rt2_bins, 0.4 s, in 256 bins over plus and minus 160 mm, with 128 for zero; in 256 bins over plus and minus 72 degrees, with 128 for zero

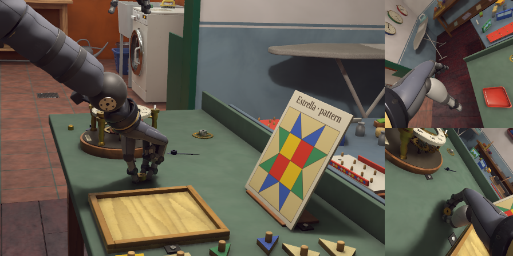R 390 -536 815, 2 -1 -100, 95 31 1, 15, tips 15 32 125, 23 63 125, 6 62 125, -10 43 56, -22 42 51. L 630 -25 1109, 0 0 -100, -100 0 0, 96, tips 15 12 123, 21 -106 124, 4 -106 125, -13 -107 122, -28 -104 102. Base. Camera -137 -1465 1230, 55 79 -28, 83 -56 5

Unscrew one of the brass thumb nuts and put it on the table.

0 128 128 127 128 128 128 201 127 116 130 129 135 130 128 134 130 128 128 128 128 128 128 128 128 128 128 128 128 0 128 128 128 128 128 128 128 128 128 128 128 128 128 128 128 128 128 128
